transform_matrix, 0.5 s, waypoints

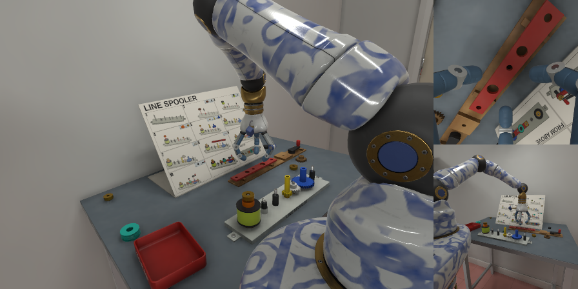R 358 -416 863, 0 1 -100, 94 -34 0, 59, tips 0 -38 139, 32 19 139, -33 19 139. Base. Camera 131 288 1185, 43 -83 -35, -90 -43 -8
matrix: 0.341 0.940 -0.002 0.358 0.940 -0.341 0.007 -0.416 0.006 -0.004 -1.000 0.863; gripper: 0.059; thumb: 0.000 -0.038 0.139; index: 0.032 0.019 0.139; middle: -0.033 0.019 0.139
base: 0.000 0.000 0.000

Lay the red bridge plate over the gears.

matrix: 0.405 0.914 0.005 0.367 0.914 -0.405 0.001 -0.423 0.003 0.005 -1.000 0.849; gripper: 0.058; thumb: 0.000 -0.037 0.139; index: 0.033 0.019 0.140; middle: -0.032 0.018 0.140
